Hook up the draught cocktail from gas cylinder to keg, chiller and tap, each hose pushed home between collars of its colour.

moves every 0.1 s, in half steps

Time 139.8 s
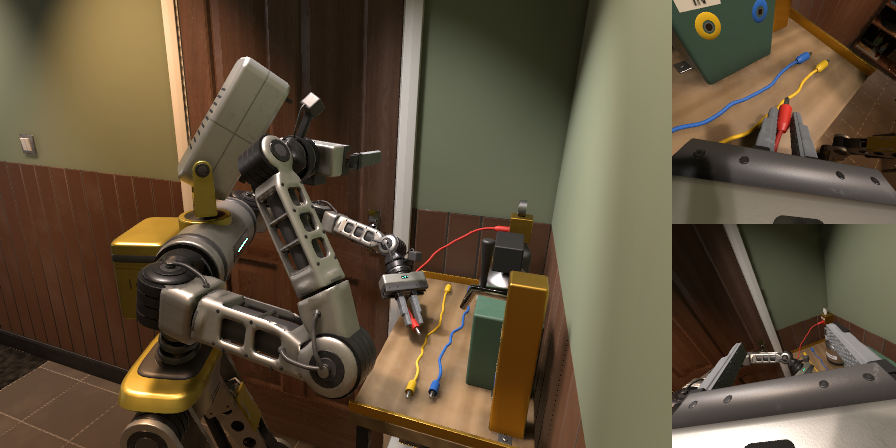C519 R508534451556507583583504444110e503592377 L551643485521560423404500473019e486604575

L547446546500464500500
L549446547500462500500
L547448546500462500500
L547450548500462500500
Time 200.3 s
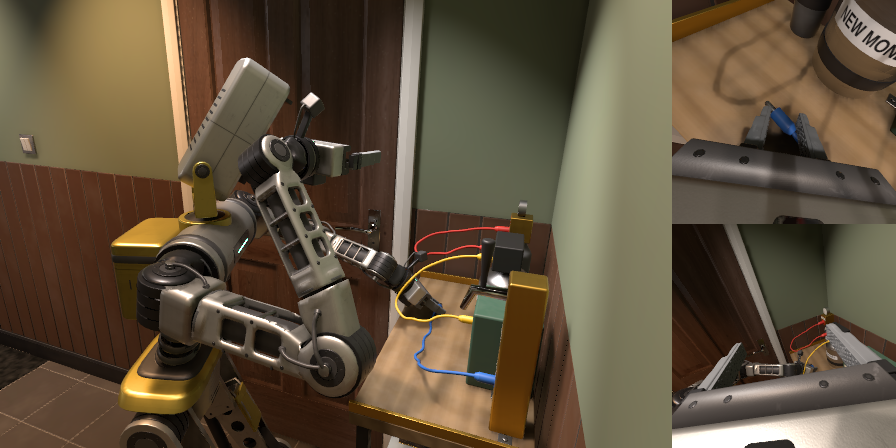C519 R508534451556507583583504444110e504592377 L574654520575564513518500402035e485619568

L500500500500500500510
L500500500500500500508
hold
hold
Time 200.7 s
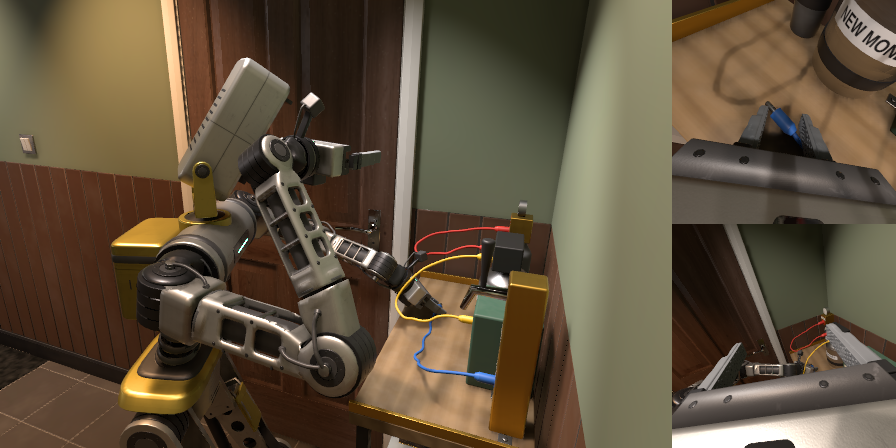C519 R508534451556507583583504444110e504592377 L574654520575564513518500402043e485619568

L498490499
L492474499
L486466497
L482470496
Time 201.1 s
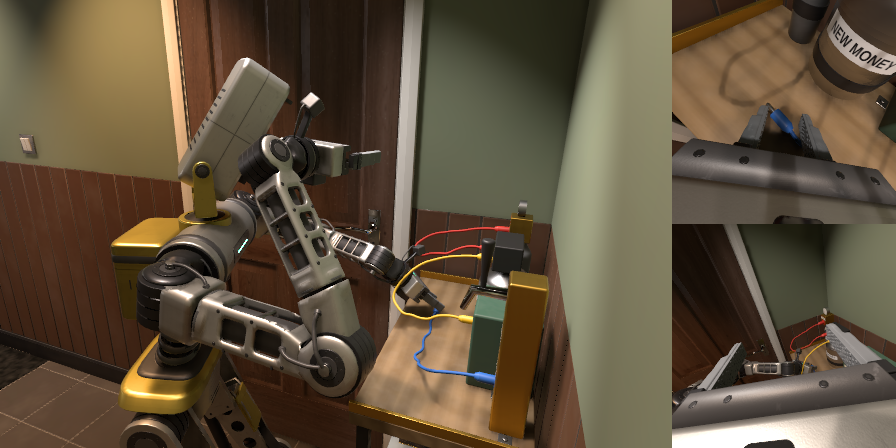C519 R508534451556507583583504444110e504592377 L572650520576564513518500402043e485618569

L480480497
L482486498
L486492497
L492496499
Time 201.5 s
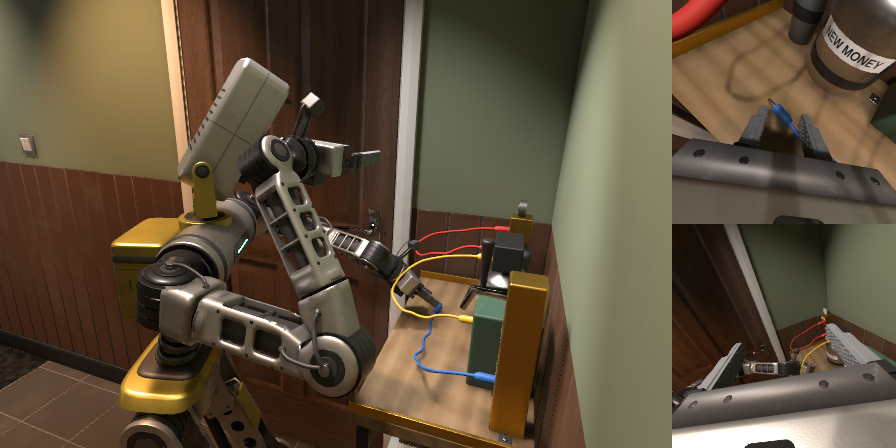C519 R508534451556507583583504444110e504592377 L568646519575564513518500402043e484617570

hold
hold
hold
L510506501500500500505
L518512504
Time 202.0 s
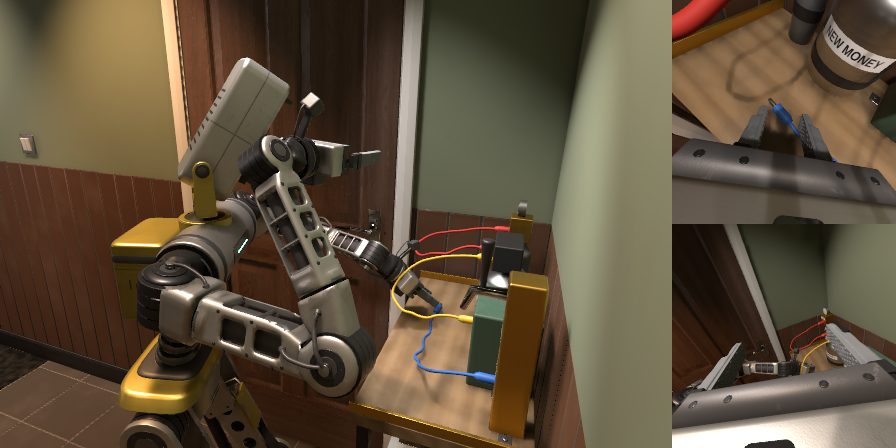C519 R508534451556507583583504444110e504592377 L568646520575564513518500402048e484617570

L521520505
L520524505500498500500
L516526503
L509524503
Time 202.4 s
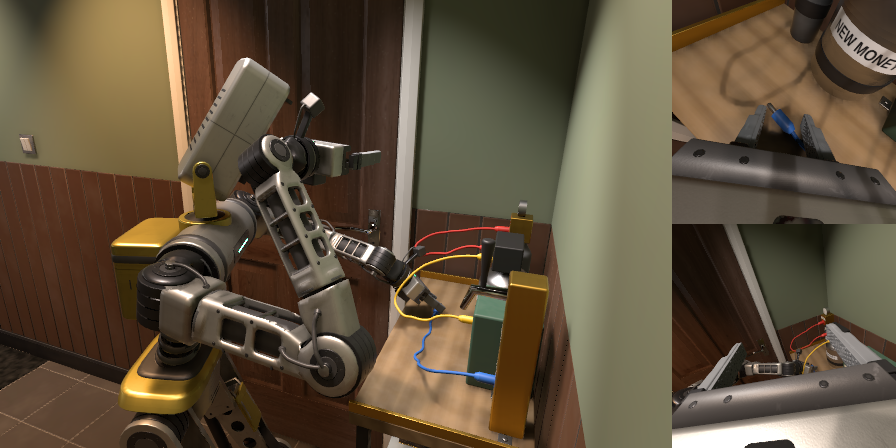C519 R508534451556507583583504444110e504592377 L573651521575564514519500402048e485619568

L504518501
L502512501e503498499
Le504494501
hold
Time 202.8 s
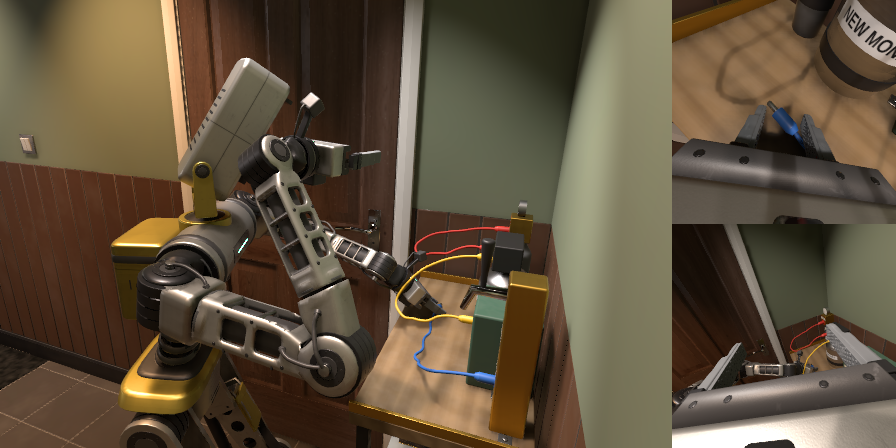C519 R508535451556507583583504444110e504592377 L573654521575564514519500402048e485619568

hold
hold
L500500500500500500460
L500500500500500500460
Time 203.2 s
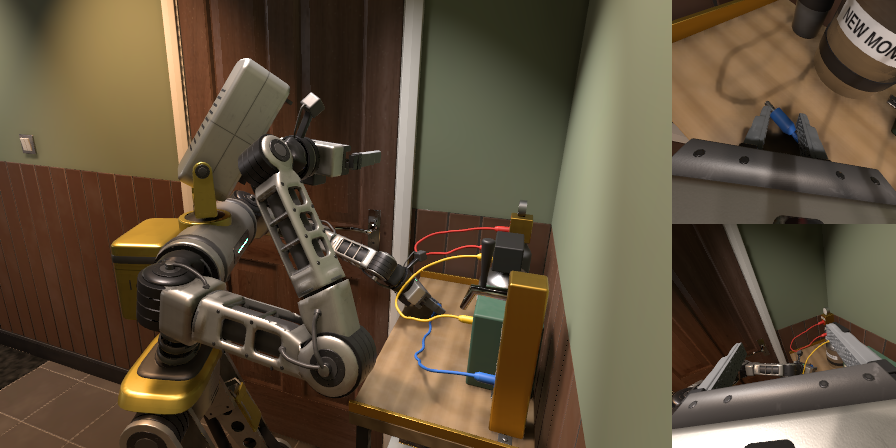C519 R508534451556507583583504444110e504592377 L573654521575564514519500402036e485619568

L500500500502500501464
hold
hold
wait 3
L500500500500500500510
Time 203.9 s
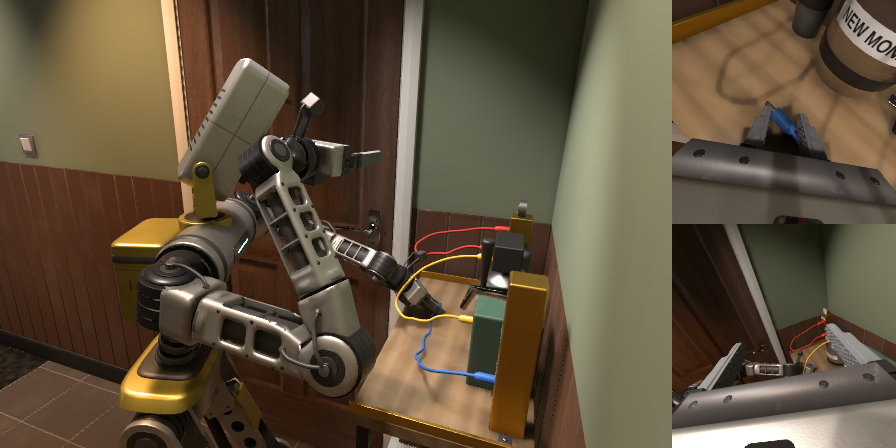C519 R508534451556507583583504444110e504592377 L573654521575564515519501402035e485619568

L500500500500500500508
hold
hold
L498492499
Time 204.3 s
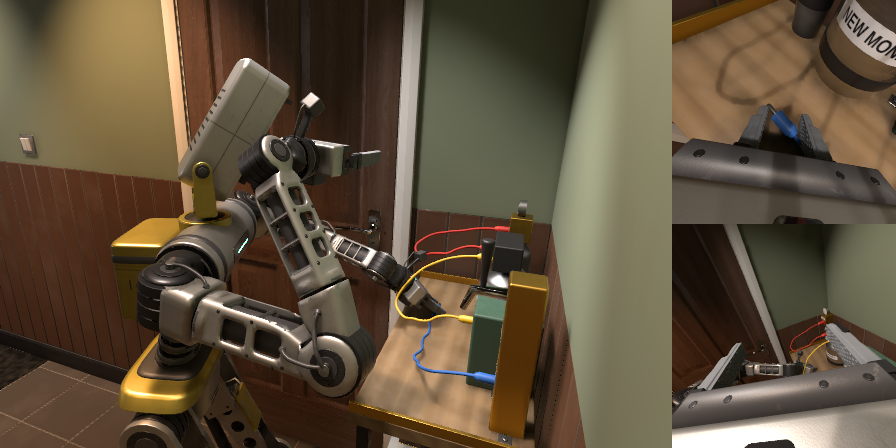C519 R508534451556507583583504444110e504592377 L573654521575564514518501402043e485619568

L492476497
L486466497
L482470498
L480478497
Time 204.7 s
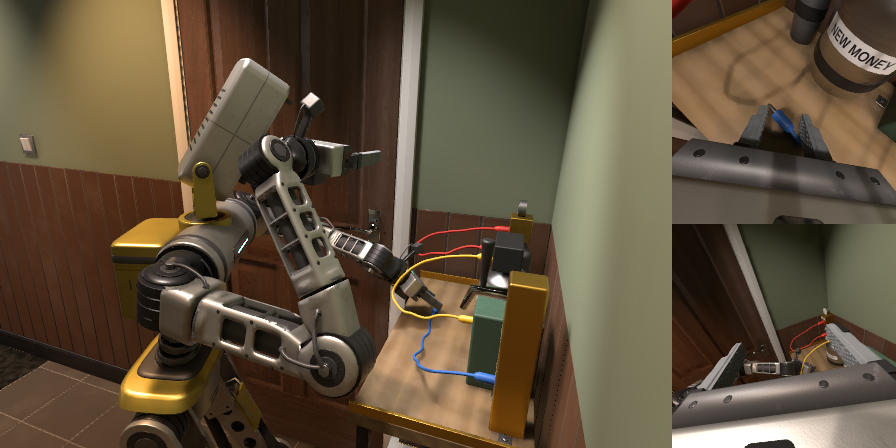C519 R508534451556507583583504444110e504592377 L570648520575564514518501402043e485617569

L482486496
L486492497
L492496499
hold
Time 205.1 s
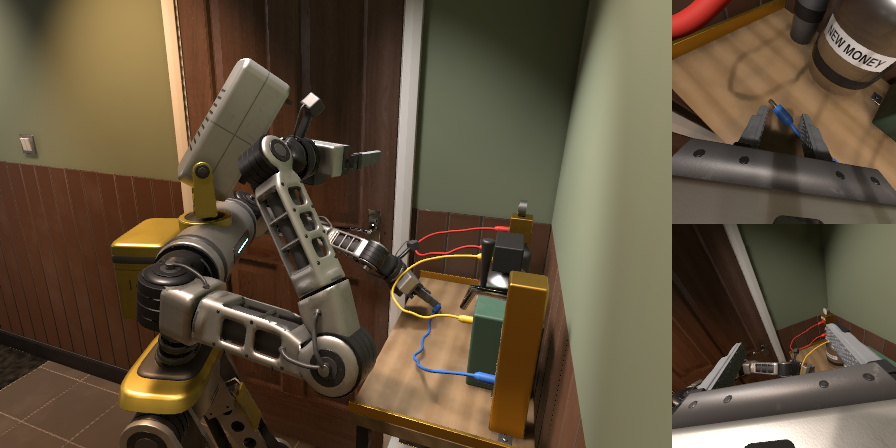C519 R508534451556507583583504444110e504592377 L567646520575564514518501402043e484617570

hold
L508500503500496500500
L515502505498490499500
L517506512498482499500
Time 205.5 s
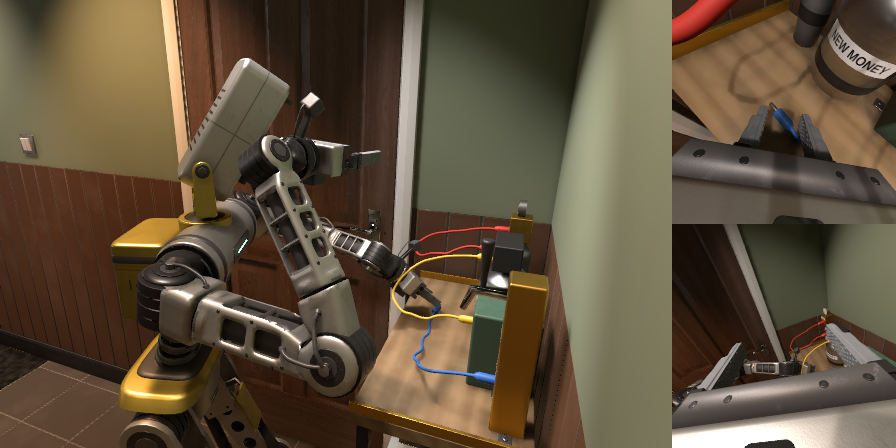C519 R508534451556507583583504444110e504592377 L569646521574564518524500403043e486617569

L515510518498474499500
L509514512498470499500e527492478
L504516506500470500500e535478478
L508520503500474500500e534480476
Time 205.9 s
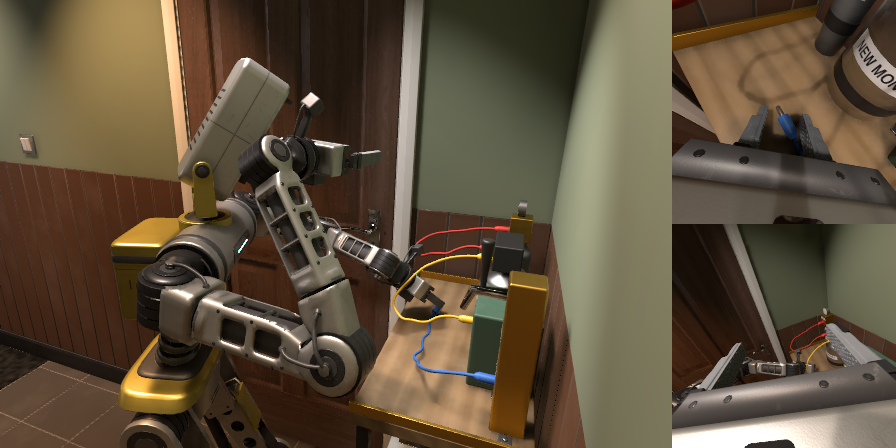C519 R508535451556507583583504444110e504592377 L571650523569564533544499410043e491616565

L510522501500476500500e531488473
L508508496500480500500e529488472
L503492492502482501500e524490474
L498492493502486501500e520490479
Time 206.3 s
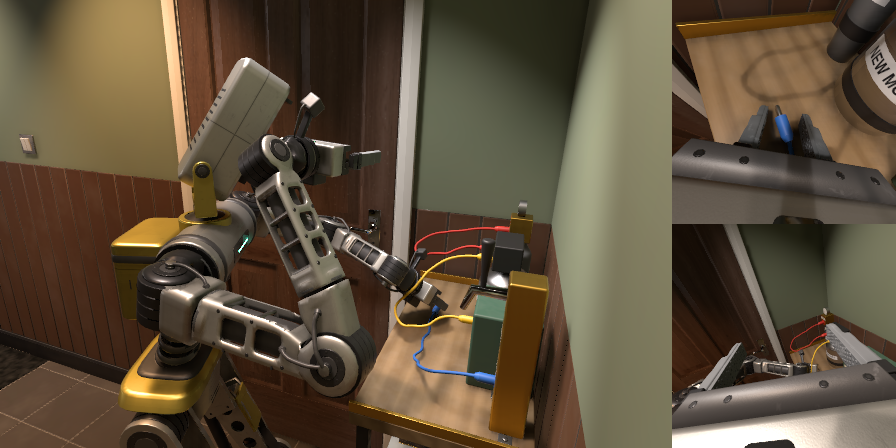C519 R508534451556507583583504444110e504592377 L573651522564564542555499417043e497613559

L496502492502490501500e514492486
L495514496500494500500
L499518497e504498495
L500516500e504492499
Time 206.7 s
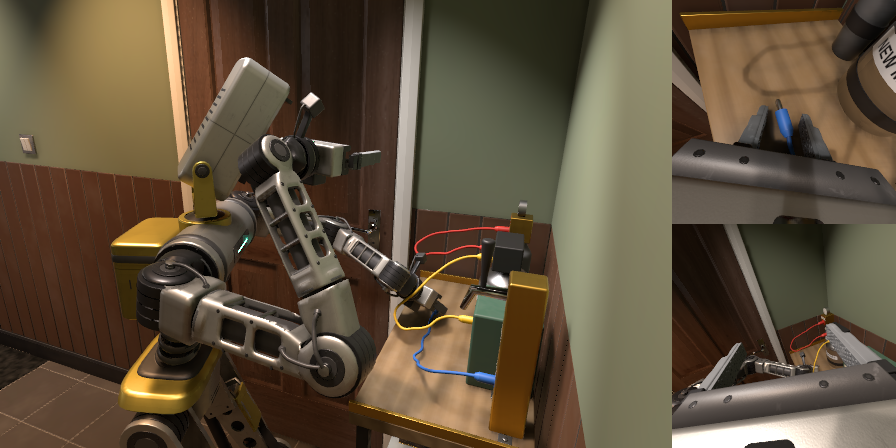C519 R508535451556507583583504444110e504592377 L572653521562564545559499419043e499612557

L500508500e506488500
hold
hold
hold
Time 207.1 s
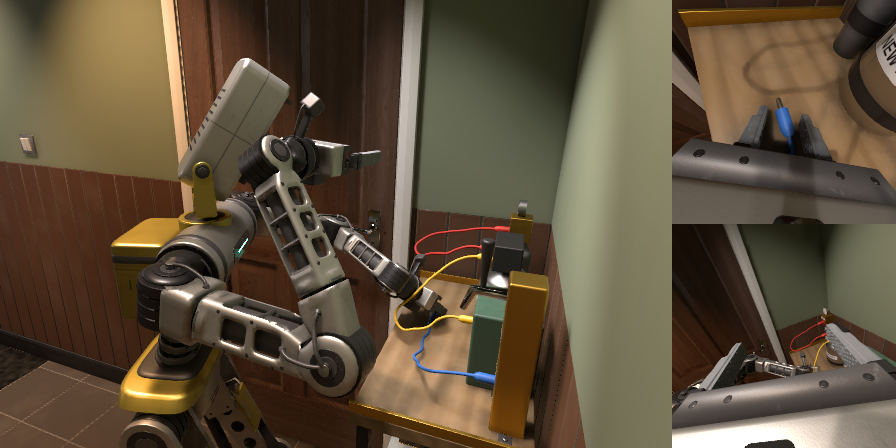C519 R508534451556507583583504444110e504592377 L572654521562564545559499419043e499611557

L500500500500500500460
L500500500500500500460
L500500500502500501471
hold
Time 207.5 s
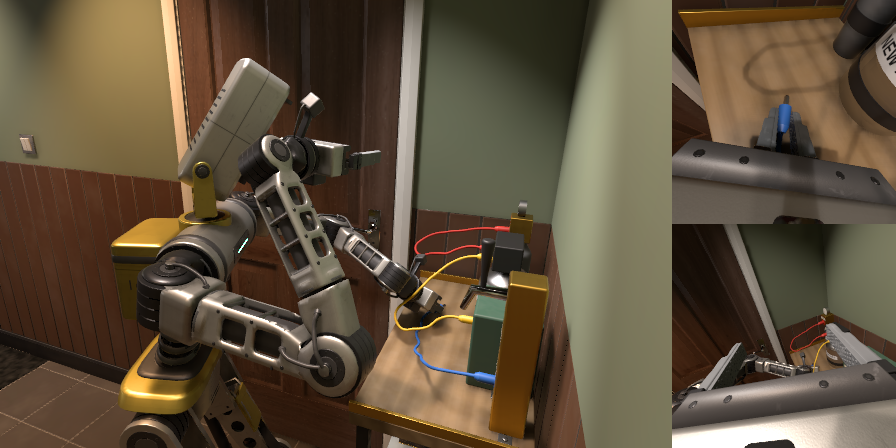C519 R508534451556507583583504444110e504592377 L572654521562564545559500419017e499611557

hold
hold
hold
L502498501500504500500
L502494501500510500500e498484512
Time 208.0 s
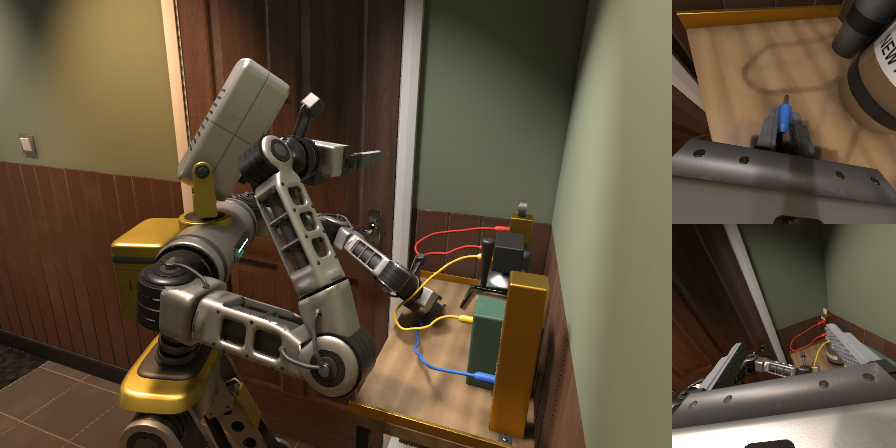C519 R508535451556507583583504444110e504592377 L572654521563564544557500418017e499611557

L502490501500518500500e493472525
L500490500500528500500e485472535
L500492500500534500500
L500492500501536498500
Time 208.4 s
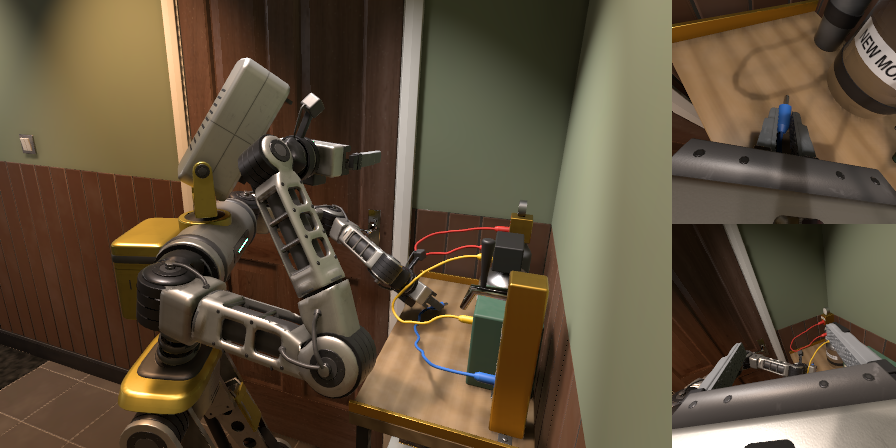C519 R508535451556507583583504444110e504592377 L572652521571564530539500408017e496605564

L497494501501538498500
L496496501500538500500
L493498502500538500500
L491498501500538500500
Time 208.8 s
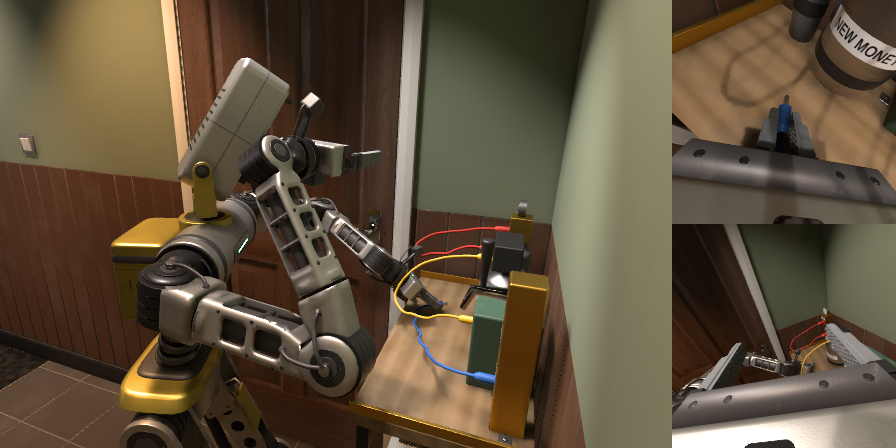C519 R508534451556507583583504444110e504592377 L571651522577564508511500401017e489602573

L487500500500538500500
L483498500501538498500
L475500500501536498500
L462500499500534500500
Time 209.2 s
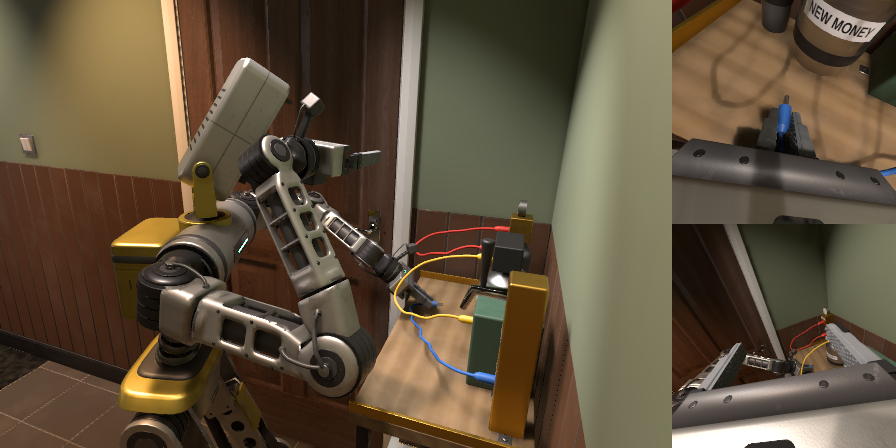C519 R508534451556507583583504444110e504592377 L567650521577563490487500401017e480599581

L440500496500528500500
L420498491500520500500
L412498478499512502500
L414494461501508504500
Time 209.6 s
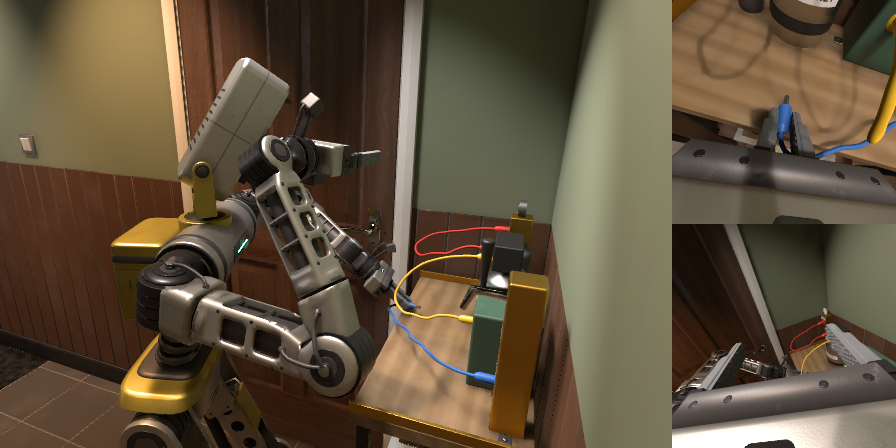C519 R508534451556507583583504444110e504592377 L549650518574563477471500404017e469596587

L422492439502508507500
L433490419501510509500
L447492405500510511500e561516466
L464494398503508510500
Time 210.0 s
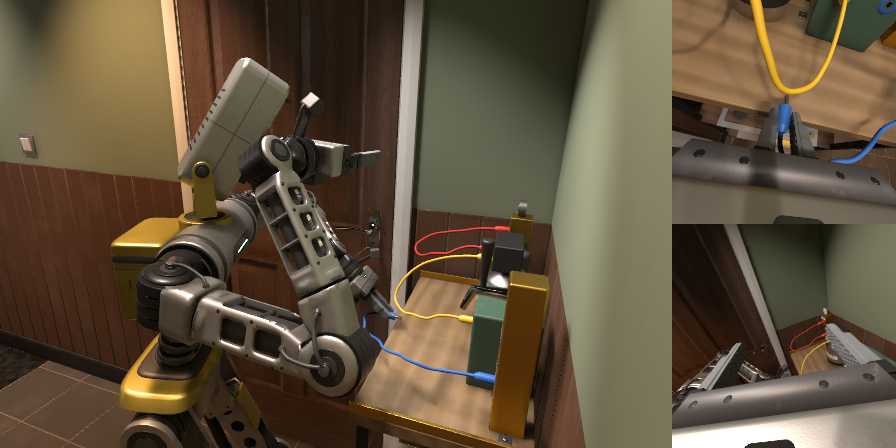C519 R508534451556507583583504444110e504592377 L537648502569568473465498406017e475599584

L489490394502506505500
L510484393500504500500
L530472398499502496500e588510412
L542464405498500493500e581492410
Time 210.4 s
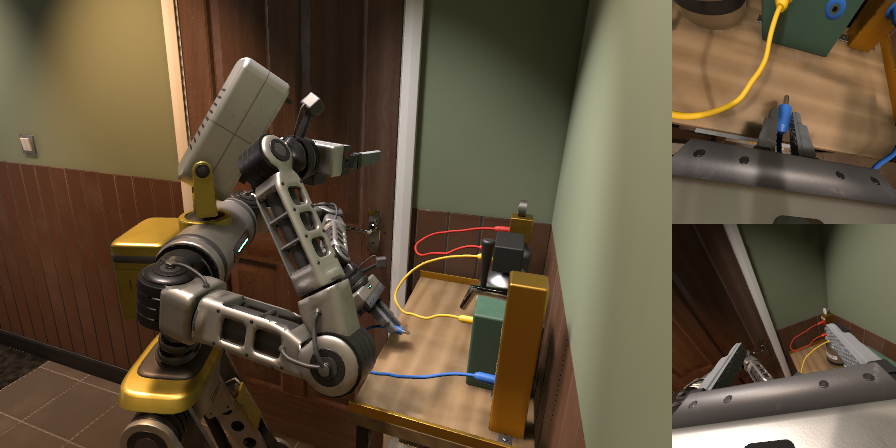C519 R508534451556507583583504444110e504592377 L539644477568568472462500407017e495604567

L554458413498498493500e566490415
L561456424498498493500e552486425
L568462439
L570472457498502495500
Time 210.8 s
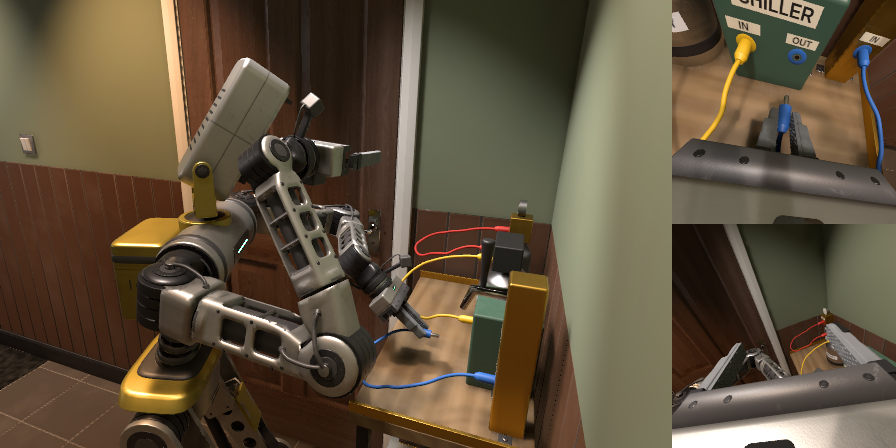C519 R508535451556507583583504444110e504592377 L553635462571565472463500407017e507601550

L559482472
L545492482
L527496490
L512498496
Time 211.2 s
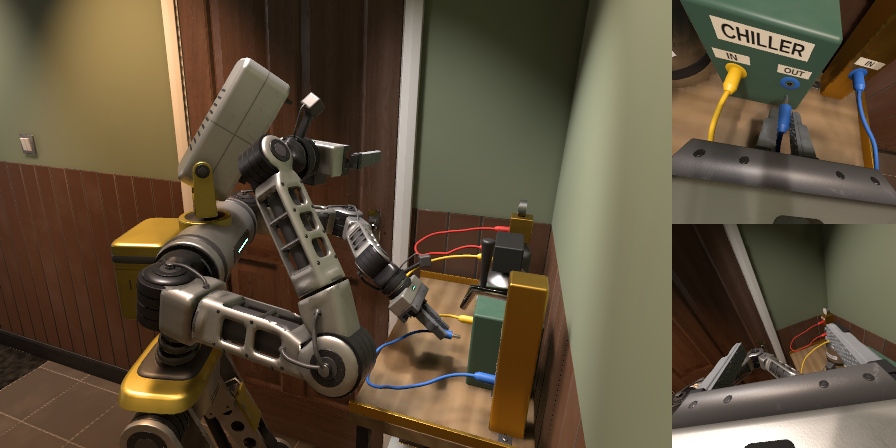C519 R508534451556507583583504444110e504592377 L561634458571564471463500407017e509600545

hold
hold
hold
L508500496
L517500493
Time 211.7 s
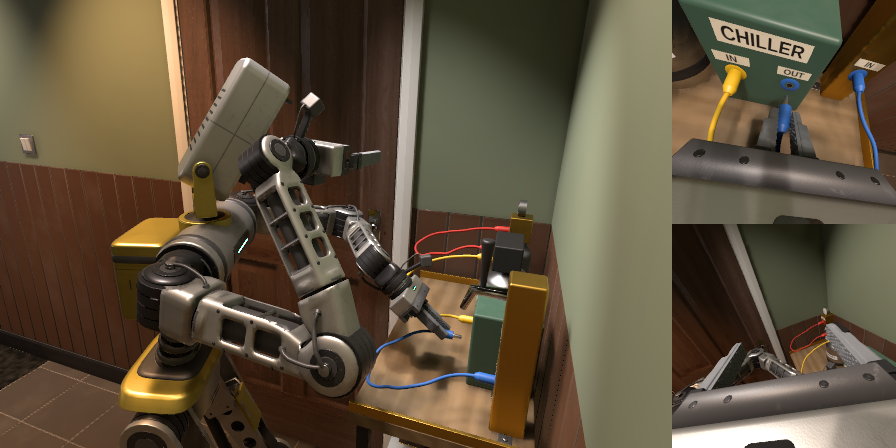C519 R508534451556507583583504444110e504592377 L562634458571564471463500407017e509600544

L520500492
L520500492
L522500491
L522500491
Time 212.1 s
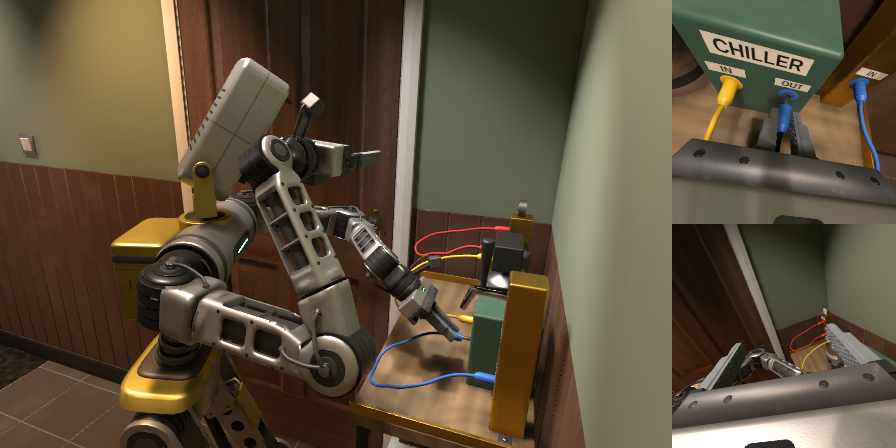C519 R508534451556507583583504444110e504592377 L566634456571564471463500407017e510600542

L522498491
L524498492499498497500
L529498491500498494500
L529498491503500492500
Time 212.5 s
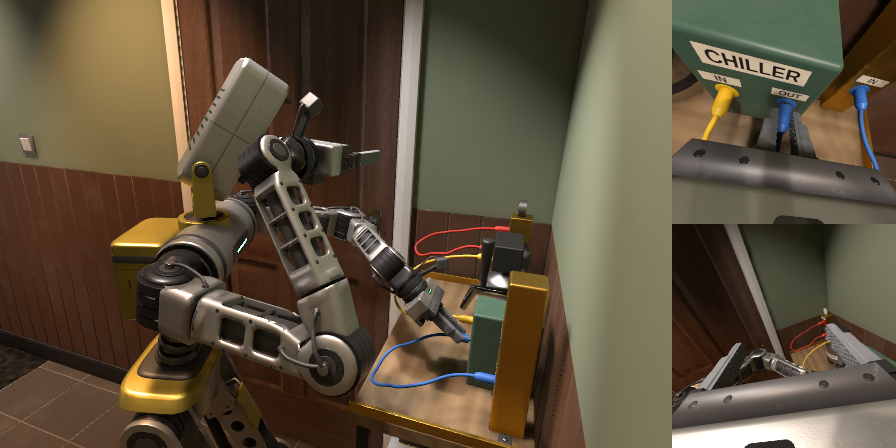C519 R507534451556507583583504444110e504592377 L569634455571564472463500407017e511600539

L533498490510500489500
L531498490517500487500e511484470
L531498490521500484500
L529496489521500484500
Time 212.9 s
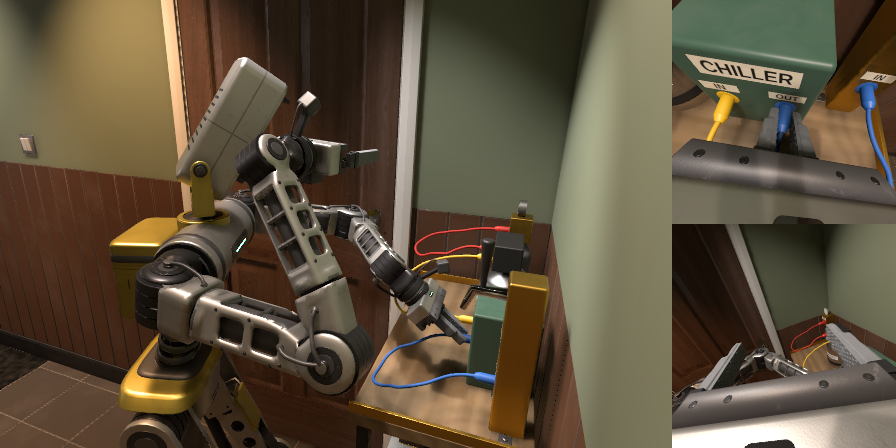C519 R507534452556507583583504444110e504592377 L571634454574564478463511408017e513597535

L524498493515502488500
L514498496505502493500
L504500499501500498500
L495500502500500500500
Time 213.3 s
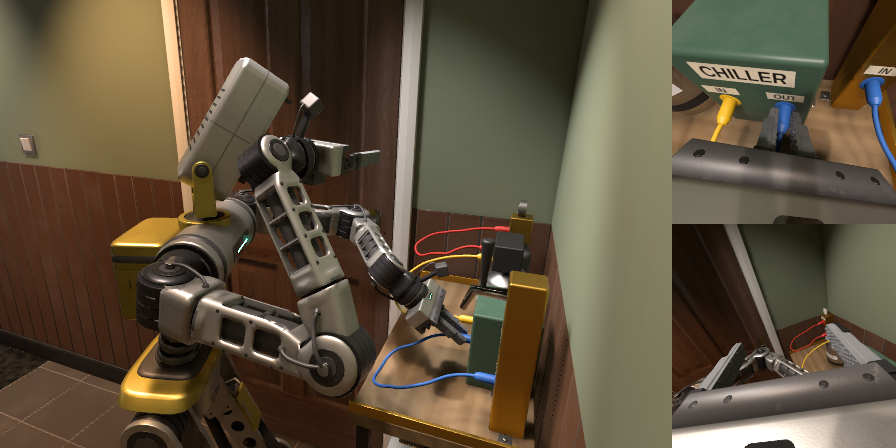C519 R508534451556507583583504444110e504592377 L571634454576563484464521409017e513596533

L492500504
hold
hold
L497498501500500500500
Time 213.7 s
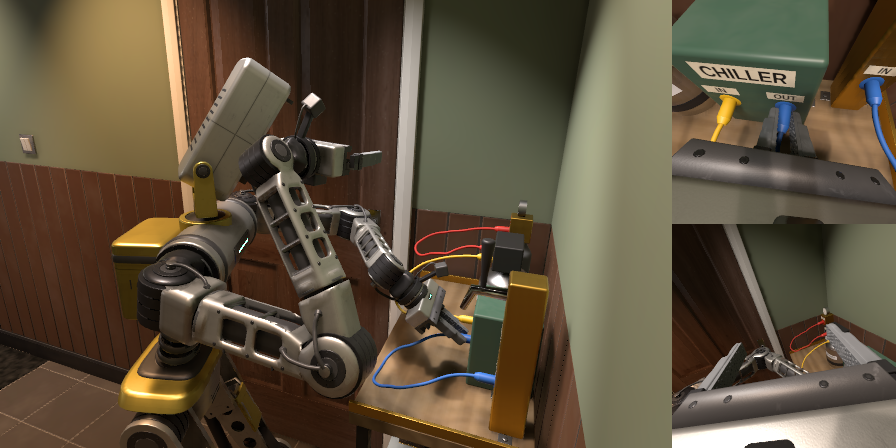C519 R508535451556507583583504444110e504592377 L571634454576563484464521409017e513597534

hold
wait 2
L500500500
hold
hold
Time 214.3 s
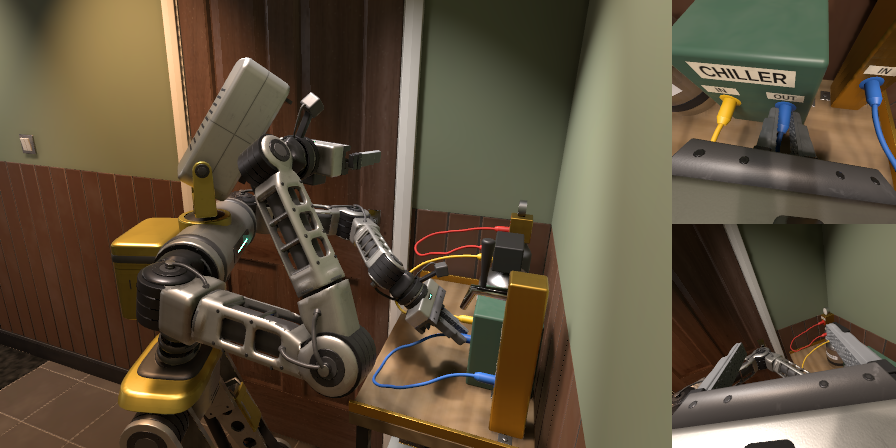C519 R508534451556507583583504444110e504592377 L571634454576563484464521409017e513597533

hold
L499500502500500500512
hold
hold
hold
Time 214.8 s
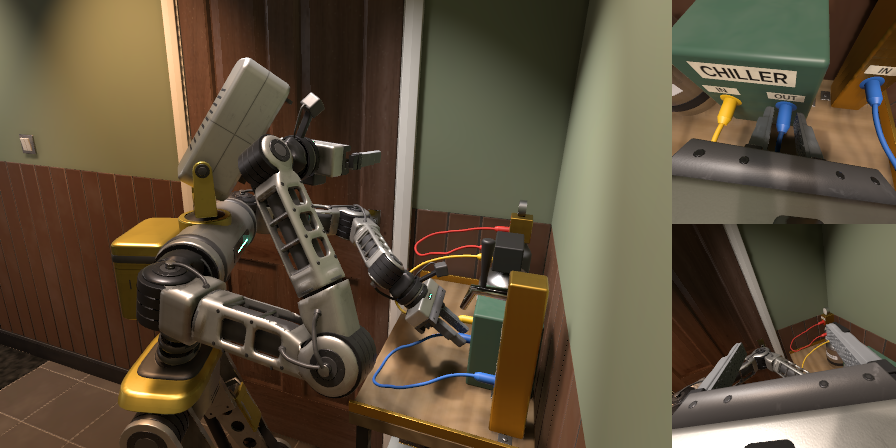C519 R508534451556507583583504444110e504592377 L570634454576563484464521409029e513597534

L500500500500500500512
L491494501
L479486505
L460472511499500502500
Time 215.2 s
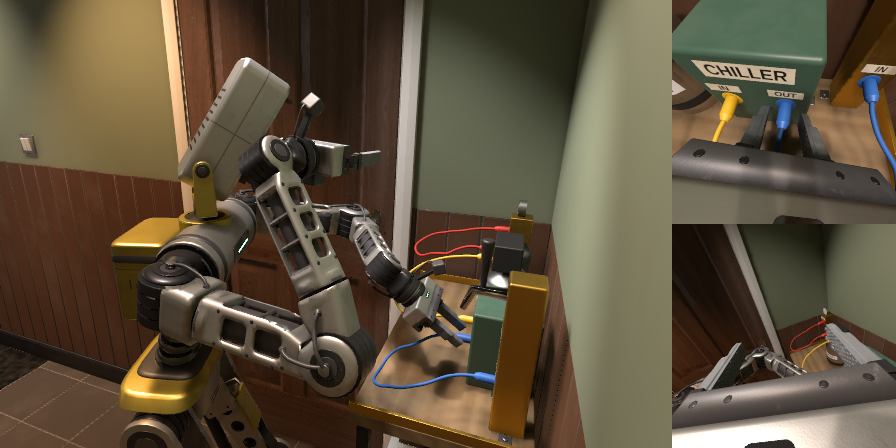C519 R508535451556507583583504444110e504592377 L568632455576563484463521409041e513596535

L443456518497500503500
L430442524492500504500
L422436530485498505540
L423438532482498509500
